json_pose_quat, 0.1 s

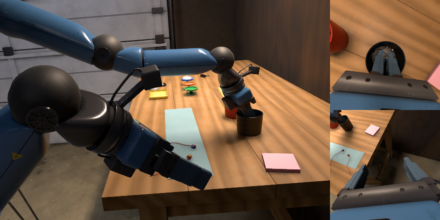R 529 -233 152, 71 30 -64, 39 -92 0, 94. L 811 159 38, 44 6 -90, 15 -99 0, 13. Camera 477 -613 377, 9 94 -33, 99 -12 -8
{"right": {"position": [0.529, -0.233, 0.152], "rotation": [0.083, -0.888, -0.181, -0.414], "gripper": 0.094}, "left": {"position": [0.811, 0.159, 0.038], "rotation": [0.016, -0.971, -0.073, -0.226], "gripper": 0.013}}

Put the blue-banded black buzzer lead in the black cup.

{"right": {"position": [0.529, -0.232, 0.152]}, "left": {"position": [0.811, 0.159, 0.037]}}
